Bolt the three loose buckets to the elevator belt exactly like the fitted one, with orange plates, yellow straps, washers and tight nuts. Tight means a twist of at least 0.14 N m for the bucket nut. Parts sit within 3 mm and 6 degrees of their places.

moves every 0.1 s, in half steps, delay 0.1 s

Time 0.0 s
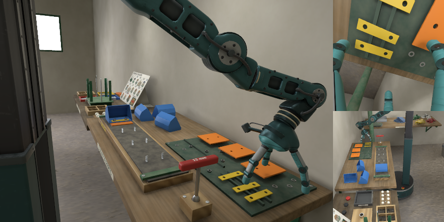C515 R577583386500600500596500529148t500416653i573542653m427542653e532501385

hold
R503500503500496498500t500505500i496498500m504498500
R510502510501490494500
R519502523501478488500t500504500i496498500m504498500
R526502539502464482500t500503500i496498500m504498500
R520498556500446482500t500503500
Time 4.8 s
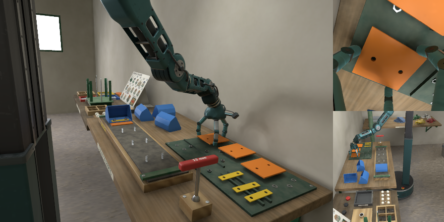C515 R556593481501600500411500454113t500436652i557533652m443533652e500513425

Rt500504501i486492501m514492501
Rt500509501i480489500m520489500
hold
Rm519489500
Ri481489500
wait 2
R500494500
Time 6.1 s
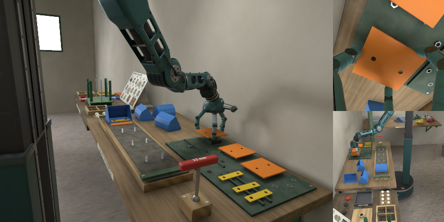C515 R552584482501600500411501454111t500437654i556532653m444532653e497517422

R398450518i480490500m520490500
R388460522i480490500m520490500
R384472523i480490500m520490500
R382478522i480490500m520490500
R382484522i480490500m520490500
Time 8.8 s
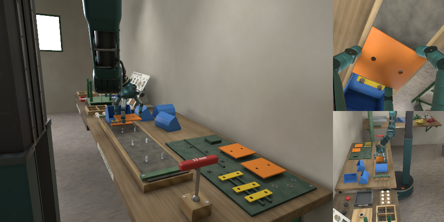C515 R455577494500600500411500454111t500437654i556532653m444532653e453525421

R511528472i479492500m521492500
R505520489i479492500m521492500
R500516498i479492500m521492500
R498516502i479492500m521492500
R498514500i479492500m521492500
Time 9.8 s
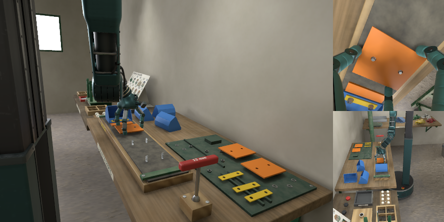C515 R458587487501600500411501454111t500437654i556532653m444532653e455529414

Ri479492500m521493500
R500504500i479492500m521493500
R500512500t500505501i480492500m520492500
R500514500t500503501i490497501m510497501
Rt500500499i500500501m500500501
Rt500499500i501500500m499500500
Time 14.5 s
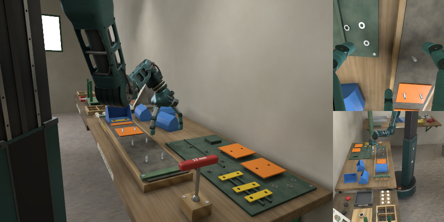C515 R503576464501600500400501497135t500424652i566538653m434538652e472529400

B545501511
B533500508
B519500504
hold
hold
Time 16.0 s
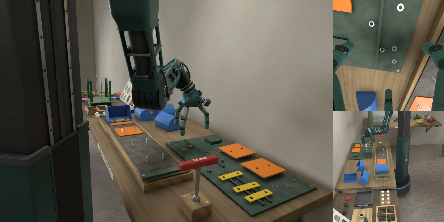C515 R529574460501600500401501485135t500424652i566538653m434538652e492529396

R615486471500476500500
R615490471500474500500
R613500470500474500500
R609512472502476498500
R587526477502482498500
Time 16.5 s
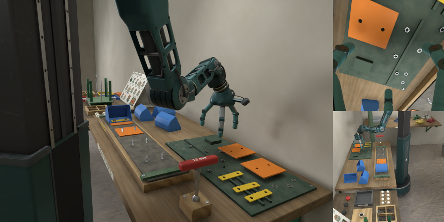C515 R557571453499600499407499464135t500424652i566538653m434538652e503527395

R562538481500486500500
R533536491
R511528496500498498500
R500514500
R498504500
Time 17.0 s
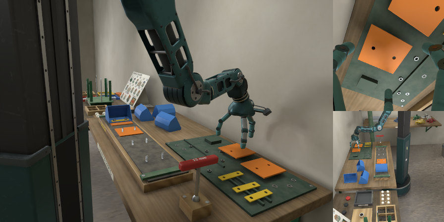C515 R572580449499600500411499454135t500424652i566538653m434538652e511525394

hold
hold
R503512503500498500500
R505528507500496500500
R506540510500494500500
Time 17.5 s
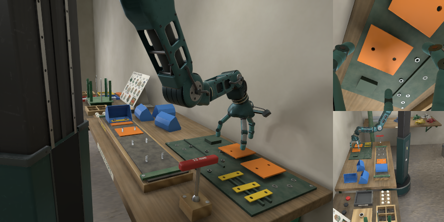C515 R572581449500600500411500454135t500424652i566538653m434538652e511525394

R505548507500494498500
R503544503
R500530500
R500514500
hold
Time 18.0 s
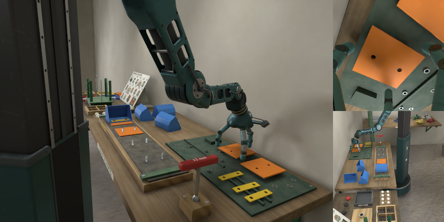C515 R573592451500600500413500451135t500424652i566538653m434538652e512523395

R500500500
Rt500503500i499499499m503498500
Rt500509500i494496499m508496500
Rt500512500i490494500m511494500
Ri489494500m511494500
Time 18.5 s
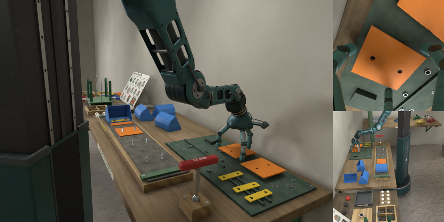C515 R573593451501600500413500451124t500430652i561535652m439535652e512523395

Rt500506500i495497500m505497500
Rt500496501
Rt500500501i490494501m510494501
Rt500507502i483490501m517490501
Rt500511501i480489500m520489500
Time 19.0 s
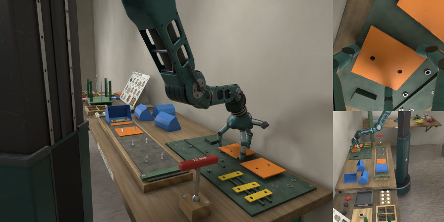C515 R573593451501600500413501451114t500433653i556533652m444532652e512523395

hold
Rt500508500
Rt500507500m520489500
Ri480489500
R500498500i480489500
R500488500i480489500m520489500
R496474501i480489500m520489500
R472460504i480489500m520490500
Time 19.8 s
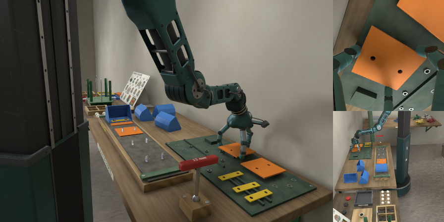C515 R573591451501600500413500451112t500436654i556532652m445532652e512523395

R442452509i480489500m520490500
R409454514i480490500m520490500
R385464517500502502500i480490500m520490500
R375474519i480490500m520490500
R372482520i480490500m520490500
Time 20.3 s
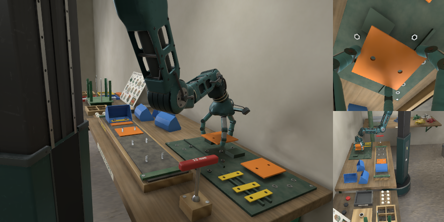C515 R552580454501600500413501451112t500436654i556532652m445532652e501529392

R372488522500502500500i480490500m520490500
R372492522i480490500m520490500
R372494522i480490500m520490500
R370496520i480490500m520490500
R372498520500502502500i480490500m520490500
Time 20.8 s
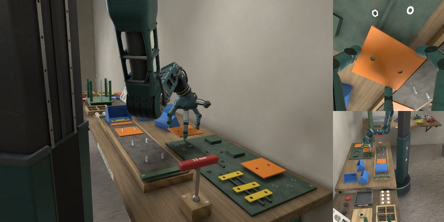C515 R517577460501600501412501452112t500436654i556532652m445532652e486533389

R372500520i480490500m520491500
R372502522i480490500m520491500
R374502521500502502500i480490500m520491500
R389502518i479491500m520491500
R411502514i479491500m521491500
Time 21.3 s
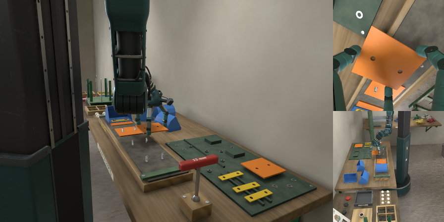C515 R482577466501600500411501454112t500436654i556532652m445532652e476532392

R436502510i479491500m521491500
R464500506i479491500m521491500
R485500503i479491500m521491500
R496500501i479491500m521491500
Ri479491500m521491500
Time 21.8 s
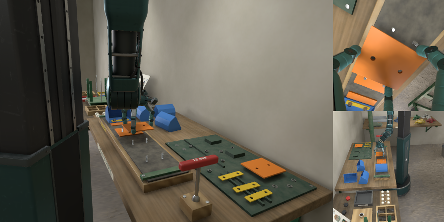C515 R470578468501600500411501454112t500436654i556532652m445532653e470530396

Ri479491500m521492500
R500498498i479491500m521492500
R505500489i479491500m521492500
R509504477i479491500m521492500
R516508456i479491500m521492500
R520514441i479492500m521492500
R519518445i479492500m521492500
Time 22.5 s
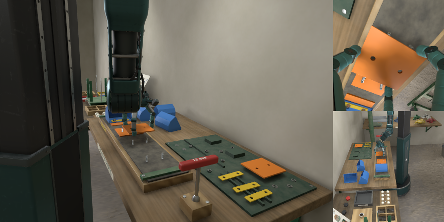C515 R471578463500600500411500454112t500436654i556532652m445532653e471532391

R514520458498500498500i479492500m521492500
R507518477i479492500m521492500
R501516494i479492500m521492500
R500516502i479492500m521492500
R500514502i479492500m521493500
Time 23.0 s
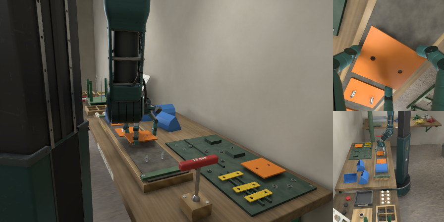C515 R474583453501600500411501454112t500436654i556532652m445532653e474535382

R500512500i479492500m521493500
R500512498i478492500m522493500
Ri478492500m522493500
Ri478492500m522493500
Ri478492500m522493500
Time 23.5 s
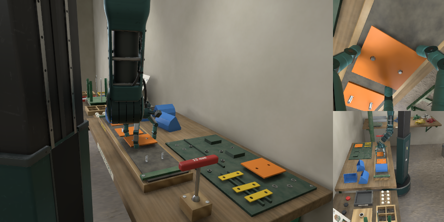C515 R474587454501600500411501454112t500436654i556532652m445532653e474535382

Ri478492500m522493500
R500502500i478492500m522493500
R500508500i478492500m522493500
R500514500t500505500i483494500m516494500
R500510500t500502500i494498500m506498500
R500504500t500499500i501500500m499500500
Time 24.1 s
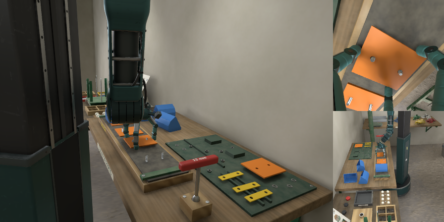C515 R474588454501600500411501454112t500436653i556532652m445532652e474535382

Rt500499500i501501500m499501500
Rt500498500i501501500m499501500
Rt500497500i501501500m498501500
Rt500494500i504502500m494503500
Rt500491499i509505500m489506500
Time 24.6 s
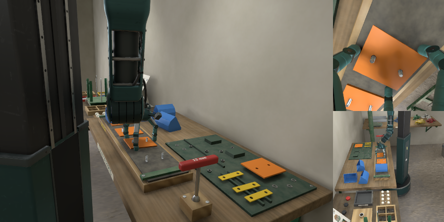C515 R474589454501600500411501454117t500433653i559534652m443533652e474535382

Ri507504500m489506499
Rm492505499
Rm499501500
Ri499500500m502499501
R500498500
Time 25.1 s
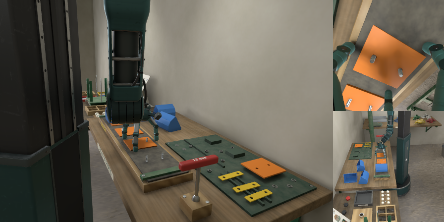C515 R474589454501600500411501454138t500424652i566538652m431540652e474535382

R500488500
R504476499502502500500
R520460494500506500500
R540450487500510500500
R570450479500518500500
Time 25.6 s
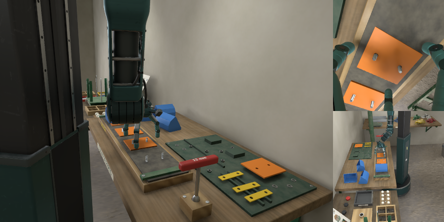C515 R476584453501600500410501456135t500424652i565538652m434538653e474535382

R597456471500526500500
R610464466500530500500
R613472464498530500500
R617478465498530500500
R616484467500530500500
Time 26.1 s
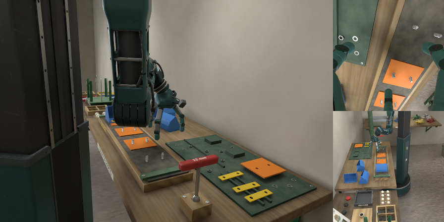C515 R504572444500600500402500480135t500424652i565538652m434538653e481536379

R616488467500532498500
R619490466498532498500
R619492466498530498500
R619494466500530498500
R619498466500532498500
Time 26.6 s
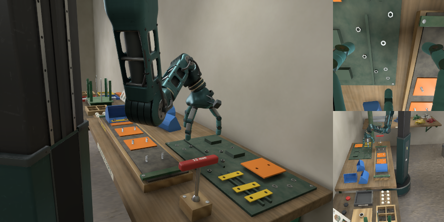C515 R533569436500600500400500506135t500424652i565538652m434538653e489535381

R619502466498532500500
R618506467498530500500
R618510467500530498500
R616518467500530498500
R610524468500530498500
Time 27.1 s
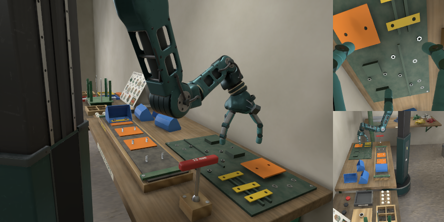C515 R565570426499600500406499535135t500424652i565538652m434538653e504530387

R592530474498524498500
R570536481498518498500
R541534491500512498500
R517526498
R504514499
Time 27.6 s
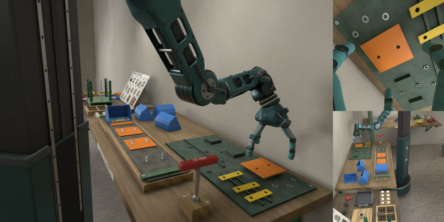C515 R587578419499600500415499553135t500424652i565538652m434538653e519522390

hold
hold
R498512500
R498528500500502498500
R498542500
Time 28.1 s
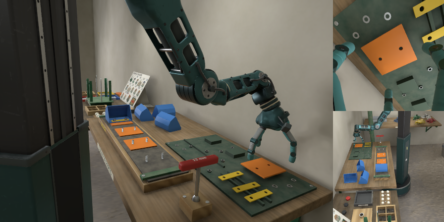C515 R588581419500600500416500554135t500424652i565538652m434538653e519522390

R498550500
R500542500
R500530500
R500516500
hold
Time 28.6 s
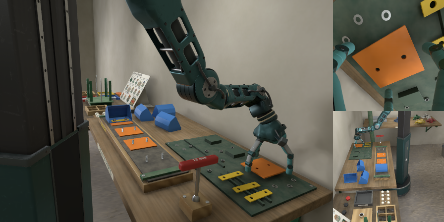C515 R587592419500600500416500554135t500424652i565538652m434538653e520521391

hold
Rt500503500i497498500m502499500
Rt500508500i492496500m507496500
Rt500511500i489494500m510494500
Rt500509500i489494500m509495500
Rt500506500i495497500m509495500
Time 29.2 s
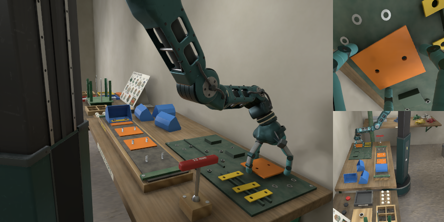C515 R587593419500600500416500554120t500431652i558534652m440535653e520521391

Rt500498500i499499500m501500500
Rt500499501i492495501m507496501
Rt500506502i485491501m514492501
Rt500512502i483490500m517490501
Rt500513501i487492499m514491500
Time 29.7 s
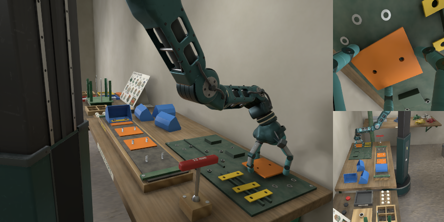C515 R587592419500600500416500554109t500432653i551529653m446531653e520521391

Rt500518499i484490498m518488498
Ri484489498m518488498
Ri485489499m518487499
R500498500t500515500i486490499m518486499
R500488500i486489499m518486499
R496476499500504500500i486489499m518486499
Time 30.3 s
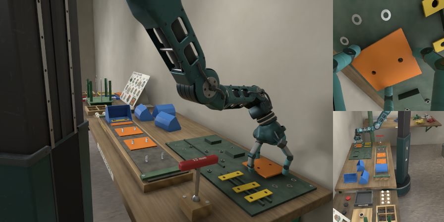C515 R587592419500600500416500554106t500434652i549528653m446531653e520522391

R480462497500520500500t500516501i486489499m518485499
R460456495500540500500i486489499m517485499
R438460492498562500500i487489499m517484499
R426470491500576500500t500516500i487488498m517484499
R435480497505574497500t500515500i491490499m517483499
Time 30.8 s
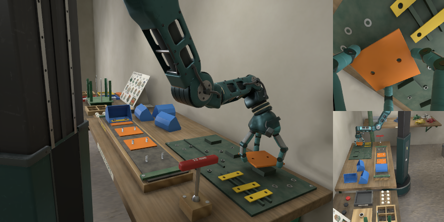C515 R579583418501600500435501576105t500434653i547527653m446531653e515524390

R453490508510568492500i491490499m517483499
R480496526522562483500i491490499m516482499
R500498543537560474500i491490499m516482499
R503498552547564474500t499516500i492490499m516482499
R495498550553570481500t499516500i492491499m516481499
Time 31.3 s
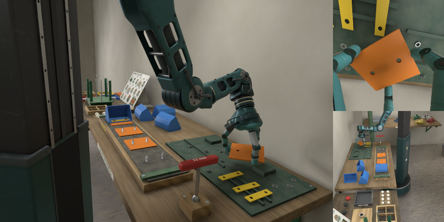C515 R570580423518598514491488599104t500434653i546527653m446531653e510527389

R483496545555574492500t499515500i493491499m516481498
R473496539555576502500t499514500i493491499m515481498
R458496529550578514500t499514500i493491499m515481498
R448496521548578525500i494491499m514482499
R436498512541576534500t499513501i495491500m513483500
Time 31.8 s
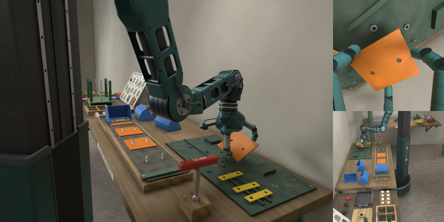C515 R565579436542583536552445566105t500434652i547527652m446531652e502532382

R427498504534574541500t499512501i497492500m512485500
R416498491525570545500t499511501i498492500m512486500
R406500481518566549500t499513501i497491500m513485500
R400502469510558547500t499516500i496490499m514484499
R399502458502552546500t499517500i495490499m515483499
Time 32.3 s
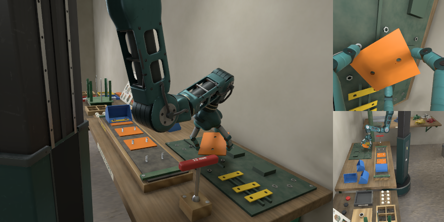C515 R544579435534588533593464499105t500434653i547527653m446531652e492536373

R397504448495546542500t499516500i495489499m515483499
R399506440487542538500t499513501i496490500m515483500
R402506435482536533500t499512501i497490500m514484500
R407506432480530526500t499512501i498490500m514485500
R420506437479524520500t499514501i497490500m514485500
